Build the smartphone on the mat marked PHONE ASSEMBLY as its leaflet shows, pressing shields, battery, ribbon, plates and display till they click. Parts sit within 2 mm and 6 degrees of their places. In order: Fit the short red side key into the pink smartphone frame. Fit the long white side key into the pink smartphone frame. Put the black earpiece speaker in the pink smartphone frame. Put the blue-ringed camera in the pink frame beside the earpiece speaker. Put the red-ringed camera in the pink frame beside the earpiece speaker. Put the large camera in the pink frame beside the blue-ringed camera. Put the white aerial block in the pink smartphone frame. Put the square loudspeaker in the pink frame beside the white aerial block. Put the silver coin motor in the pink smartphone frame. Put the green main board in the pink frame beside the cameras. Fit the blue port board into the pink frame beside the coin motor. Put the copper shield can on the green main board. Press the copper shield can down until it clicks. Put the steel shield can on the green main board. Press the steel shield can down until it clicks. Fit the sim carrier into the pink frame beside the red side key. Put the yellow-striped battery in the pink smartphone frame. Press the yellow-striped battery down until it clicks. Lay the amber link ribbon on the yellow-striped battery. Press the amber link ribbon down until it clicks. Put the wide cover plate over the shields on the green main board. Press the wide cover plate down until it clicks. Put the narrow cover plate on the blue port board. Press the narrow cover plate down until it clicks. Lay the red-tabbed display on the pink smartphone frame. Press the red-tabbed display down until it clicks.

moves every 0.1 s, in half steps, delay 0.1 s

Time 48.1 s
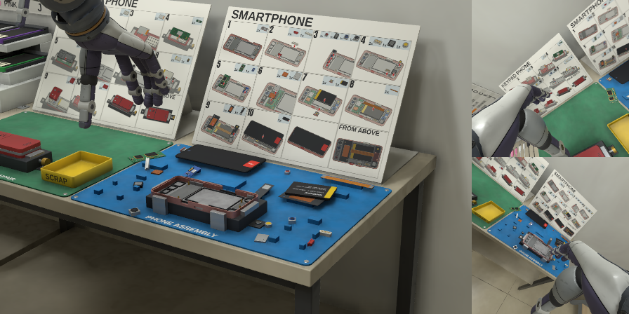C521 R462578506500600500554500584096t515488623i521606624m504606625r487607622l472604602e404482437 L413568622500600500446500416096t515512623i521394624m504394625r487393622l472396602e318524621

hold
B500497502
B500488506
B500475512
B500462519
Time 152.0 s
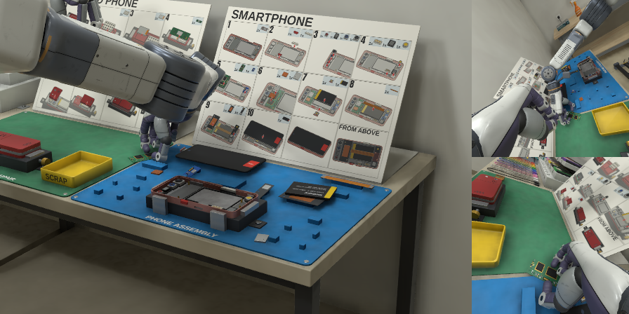C521 R461639615477597488452500588016t517524606i517567607m507544573r490541565l479539559e478574523 L430581622517598489407520530000t514461623i521452625m504451624r488449622l472447610e344556583

Rt500504499i501496499m500500497r500500497
R500496500m500500497r500500497l500500498
R500492500m500500497l500500498
R500488500m500500497r500500497l500501498
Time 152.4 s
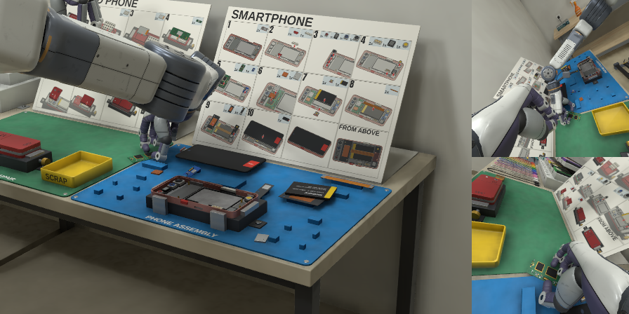C521 R461638615477597488452500588015t518525607i518567608m507544569r490540561l479539555e479574522 L430581622517598489407520530000t514461623i521452625m504451624r488449622l472447610e344556583

R500486500
R500490500m500500497r500501498l500501498
hold
Li501498500
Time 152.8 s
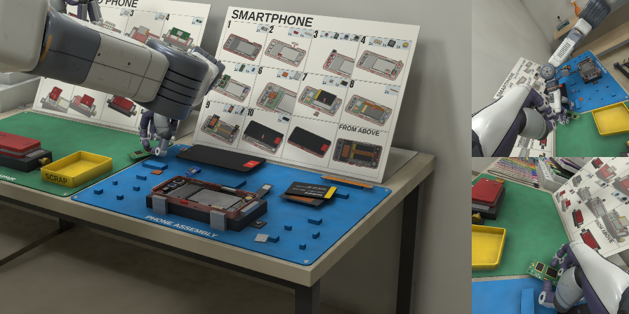C521 R461637615477597488452500588015t518525607i518567608m507544565r490541559l478541553e479573522 L430581622517598489407520530000t514461623i521452625m504451624r488449622l472447610e344556583

Rt499503498m500501499r499501499l500501499
R501496498
R504478488498498499500
R510460473498494499500
R519454447500486500500
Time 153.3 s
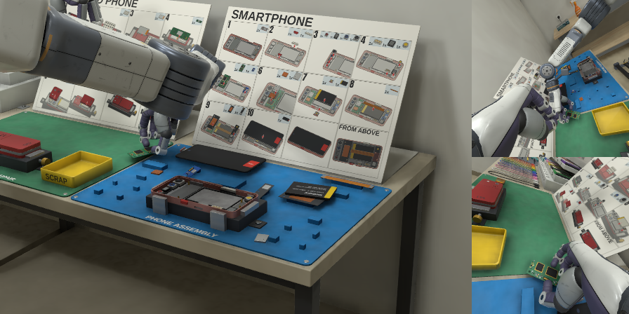C521 R462632612478597487450500587016t517525607i518568608m507545565r490542558l478542552e483572519 L430581622517598489407520530000t514461623i522452625m504451624r488449622l472447610e344556583

R530462423502480501500e560482435
R535474410500478500500
R535482405500476500500
R531488408499476502500
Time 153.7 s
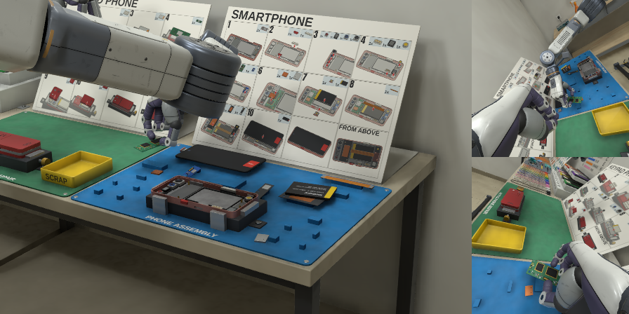C521 R469626594481597485437500578016t517525607i518568608m507545565r490542558l478542552e495569504 L430581622517598489407520530000t514461623i522452625m504451624r488449622l472447610e344556583

R531492408499476502500
R535498405499476502500
R535500405499476502500
R535504405497476501500
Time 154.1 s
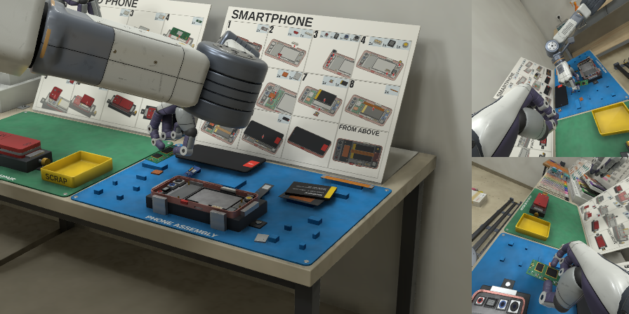C521 R475625576483597482426500567016t517525607i518568608m507545565r490542558l478542552e502567489 L430581622517598489407520529000t514461623i522452625m504451624r488449622l472447610e344556583

R532506411497478501500e521482443 Li500498500
R526512430499482502500
R519516451499488502500
R509522475497494501500
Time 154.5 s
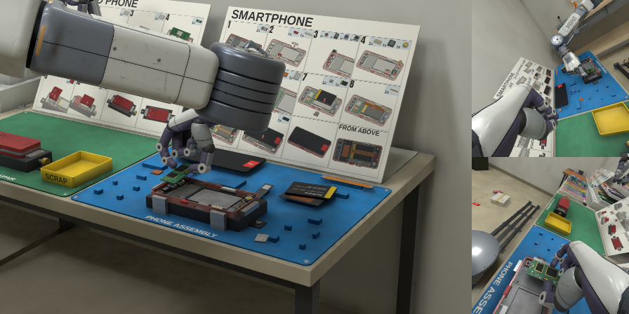C521 R482627558486597479417500555016t517525607i518568608m507545565r490542558l478542552e505565479 L430581622517598489407520530000t514461623i522452625m504451624r488449622l472447610e344556583

R502526492
R500518500
hold
hold
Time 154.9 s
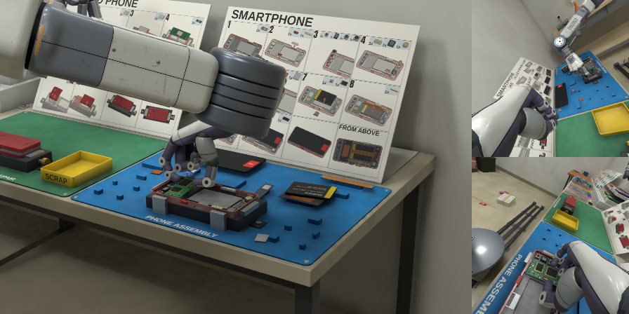C521 R482631557486597478416500554016t517525607i518568608m507545565r490542558l478542552e505566479 L430581622517598489407520529000t514461623i522452625m504451624r488449622l472447610e344556583

hold
R500500500495502504500
R500500500492504507500
R499502502
